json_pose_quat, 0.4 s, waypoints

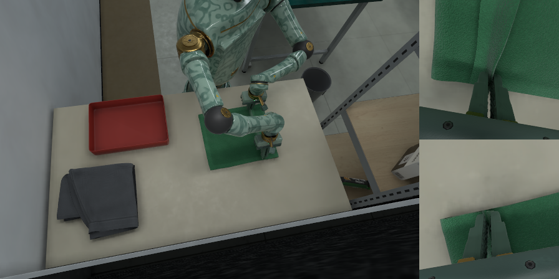R 534 -237 43, 27 -21 -94, -61 -79 0, 7. L 330 -85 41, 1 1 -100, -62 -78 -1, 5. Base. Camera 542 -726 1136, -21 32 -93, 75 66 6
{"right": {"position": [0.534, -0.237, 0.043], "rotation": [0.056, 0.932, -0.320, 0.163], "gripper": 0.007}, "left": {"position": [0.330, -0.085, 0.041], "rotation": [0.004, -0.945, 0.328, -0.003], "gripper": 0.005}, "base": [0.000, 0.000, 0.000]}

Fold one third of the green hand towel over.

{"right": {"position": [0.532, -0.240, 0.034], "rotation": [0.052, 0.932, -0.321, 0.158], "gripper": 0.006}, "left": {"position": [0.327, -0.087, 0.032], "rotation": [0.003, -0.943, 0.333, -0.003], "gripper": 0.007}}
